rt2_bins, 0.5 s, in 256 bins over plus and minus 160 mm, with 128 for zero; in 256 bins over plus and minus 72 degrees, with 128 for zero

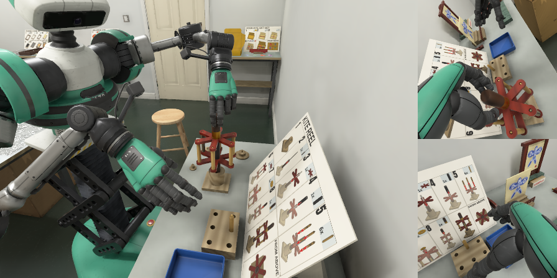R 525 -193 225, 42 51 -75, 77 -64 -1, 96, tips 15 -12 123, 21 106 124, 4 106 125, -13 107 122, -28 104 102. L 511 57 250, -1 2 -100, -36 93 2, 31, tips 15 -24 124, 23 -70 125, 6 -70 125, -10 -41 65, -21 -39 58. Base. Camera 722 -513 549, -33 79 -52, 93 37 -3

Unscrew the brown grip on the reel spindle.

0 128 128 128 128 128 128 0 128 128 128 128 128 128 128 128 128 128 128 128 128 128 128 128 127 129 127 128 55 204 128 123 128 128 133 128 128 134 128 128 129 129 128 128 129 128 128 128
